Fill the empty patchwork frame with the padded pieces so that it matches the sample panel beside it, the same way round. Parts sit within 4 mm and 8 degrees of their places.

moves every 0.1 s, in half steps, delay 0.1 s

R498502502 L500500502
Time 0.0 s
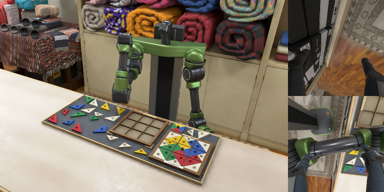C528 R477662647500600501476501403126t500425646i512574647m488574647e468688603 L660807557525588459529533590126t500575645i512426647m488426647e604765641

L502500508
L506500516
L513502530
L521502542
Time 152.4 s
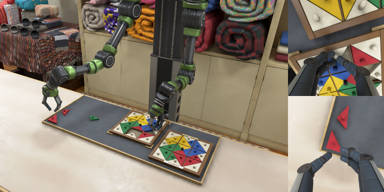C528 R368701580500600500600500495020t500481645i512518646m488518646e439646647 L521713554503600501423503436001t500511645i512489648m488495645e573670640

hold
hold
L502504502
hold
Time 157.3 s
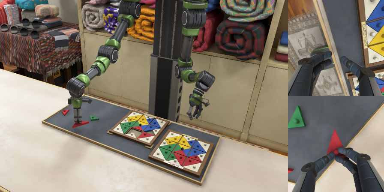C528 R413705556499599487518488402003t500489645i512513647m488504645e448630625 L577701567500600500425500434020t500519645i512482646m488482646e572669660

R661502448494610498500
R665502462500610496500
R668498476506610494500
R670496494510608492500
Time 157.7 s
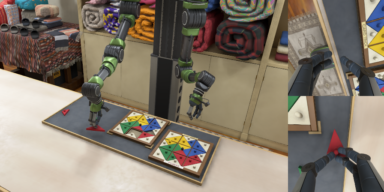C528 R440705547490599488456485411002t500489645i512513647m488504645e457627620 L577701567500600500425500434020t500519645i512482646m488482646e572669661

R670494506510606492500
R668494516510604492500
R667494522508600492500
R659498524508592494500
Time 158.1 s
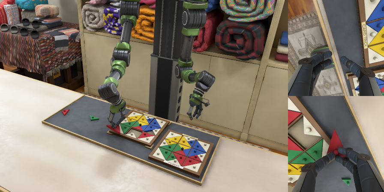C528 R468704548489599501412491453002t500489645i512513647m488504645e468634623 L577701567500600500425500434020t500519645i512482646m488482646e572669660

R647506523508582494500
R616518517508568496500
R582528514508552496500
R546526509504532496500
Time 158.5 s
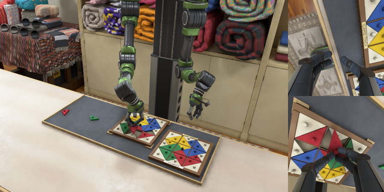C528 R492705551493599510400493497002t500489645i512513647m488504645e477644631 L577701567500600500425500434020t500519645i512482646m488482646e572669660

hold
hold
hold
R498500502500500500500
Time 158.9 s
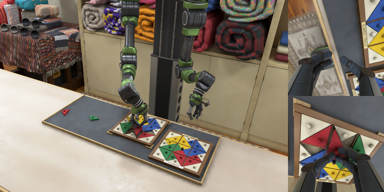C528 R496707552495599512400495507002t500489645i512513647m488504645e479645632 L577701567500600500425500434020t500519645i512482646m488482646e572669660

hold
hold
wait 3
R496502504i500495498
hold
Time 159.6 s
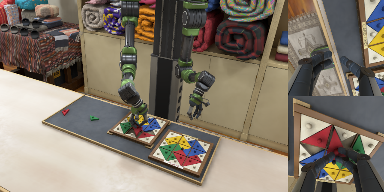C528 R496707552495599513400495507002t500489645i512513647m488504645e479645632 L577701567500600500425500434020t500519645i512482646m488482646e572669660

hold
hold
R500500504
hold
hold
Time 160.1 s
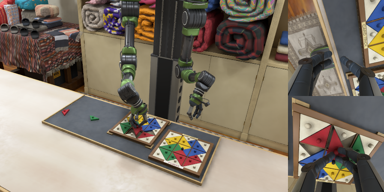C528 R495707552495599513400495507002t500489645i512513646m488504645e479645632 L577701567500600500425500434020t500519645i512482646m488482646e572669660

R500512502
R502524500502500498500
R502526492
R500518484500500498500
